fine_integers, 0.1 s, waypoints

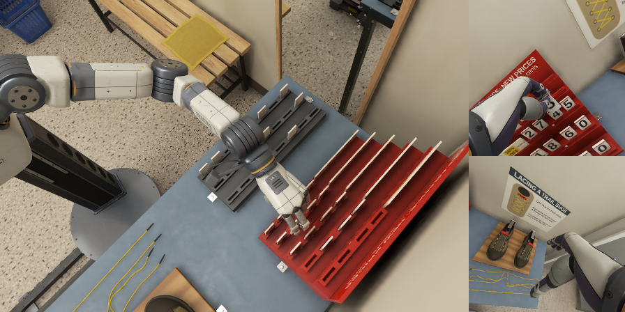R 497 6 506, 0 0 -100, 100 0 0, 96, tips 15 -12 123, 21 106 124, 4 106 125, -13 107 122, -28 104 102. L 604 543 205, 42 2 -91, -91 -4 -42, 0, tips 19 -60 115, 23 -74 128, 3 -68 129, -9 -33 67, -20 -33 62. Base. Camera 713 439 990, -37 10 -92, 55 82 -13
49747,644,50647,22209,22214,-10,9600,1494,-1202,12307,2111,10563,12425,394,10632,12533,-1255,10667,12163,-2809,10437,10222,60385,54322,20511,-20192,19346,-4194,0,1943,-5962,11484,2285,-7357,12848,302,-6840,12881,-930,-3258,6694,-1976,-3346,6239,0,0,0

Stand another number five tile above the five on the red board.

49784,576,50595,22219,22229,-5,9600,1492,-1200,12307,2112,10562,12425,393,10631,12533,-1256,10666,12164,-2810,10436,10223,65055,53191,21316,-20153,19330,-4244,33,1944,-6396,11219,2269,-7041,12826,319,-6620,12796,-960,-3256,6714,-1850,-3414,6265,14,-66,-1
